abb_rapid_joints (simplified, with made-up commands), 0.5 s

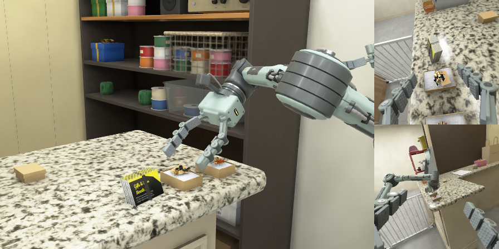R joints 63 22 -7 136 -97 80 46, 392 2 1143, 34 94 -7, 84 -34 -42, 116. L joints 144 56 -136 108 74 -115 -59, 488 489 962, 0 78 -62, 100 0 0, 89. Torso joints 221. Camera -69 1002 1218, 71 -66 -24, -68 -73 1
T_ROB_R: MoveAbsJ [62.6,21.7,-6.9,136.2,-97.3,80.1,46.2], v10, fine, tool0;
T_ROB_R: g_MoveTo 116.0;
T_ROB_L: MoveAbsJ [144.1,55.6,-136.3,107.9,74.2,-115.1,-58.7], v10, fine, tool0;
T_ROB_L: g_MoveTo 89.2;
Set_torso [220.8];

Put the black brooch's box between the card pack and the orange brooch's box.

T_ROB_R: MoveAbsJ [62.7,21.7,-6.9,136.2,-97.3,80.1,46.2], v10, fine, tool0;
T_ROB_L: MoveAbsJ [153.4,45.6,-139.8,102.5,84.8,-115.2,-62.1], v200, fine, tool0;
T_ROB_L: g_MoveTo 116.0;
